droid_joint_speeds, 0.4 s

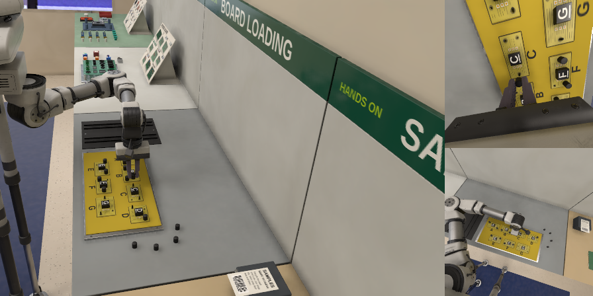R joints -39 92 85 130 86 92 -2, 568 -164 915, 0 0 -100, -100 0 0, 14. Torso joints 626. Base. Camera 439 -1419 1729, 30 82 -48, 95 -29 9

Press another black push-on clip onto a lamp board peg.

[0.00, -0.01, 0.00, 0.01, 0.01, 0.01, 0.00, 1.00, 0.001, 0.000, 0.000, 0.000]
